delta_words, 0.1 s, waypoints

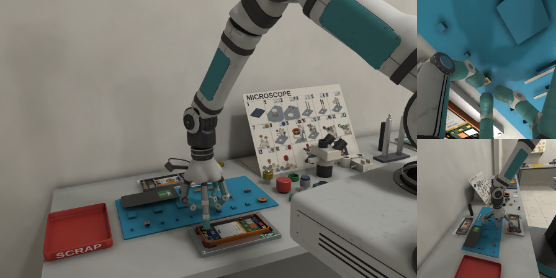R -26 477 857, 2 100 -4, 94 0 34, 17, tips 0 -16 133, 112 -37 129, 10 14 133, -10 13 133, -112 -36 129. Base. Camera 501, -1 31 95, 100 4 0

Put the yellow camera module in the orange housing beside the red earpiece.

R left 1 down 5 away 1 tipaway 0 open 1t500501500i499500500m499499500r500500500l500500501 B500501500
